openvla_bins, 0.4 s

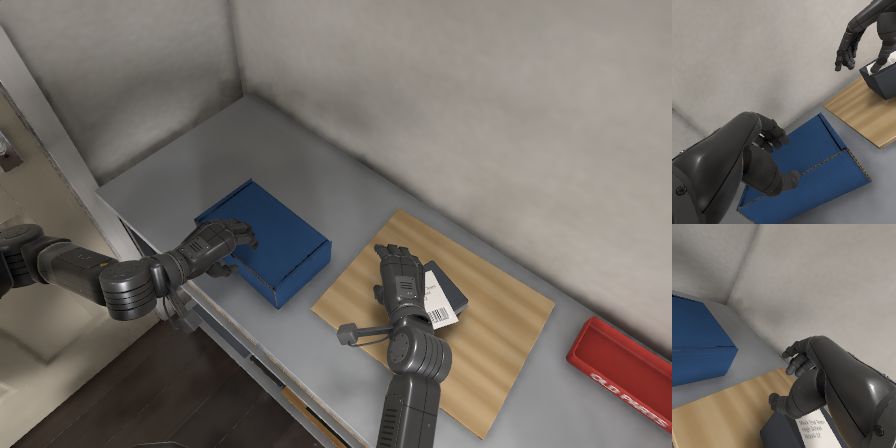R 81 95 828, -16 7 98, 10 -99 8, 49, tips 15 21 125, 21 97 126, 4 72 125, -12 77 122, -27 81 109. L -178 60 836, 30 19 93, -59 81 2, 42, tips 15 -19 124, 21 -75 125, 4 -75 125, -12 -76 121, -28 -77 110. Base. Camera 856, 4 -58 -81

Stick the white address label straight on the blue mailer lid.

181 160 93 163 144 125 116 128 129 128 128 119 128 128 128 128 128 125 128 128 124 128 128 127 127 128 128 128 109 128 128 128 128 128 128 128 128 128 128 128 128 128 128 128 128 128 128
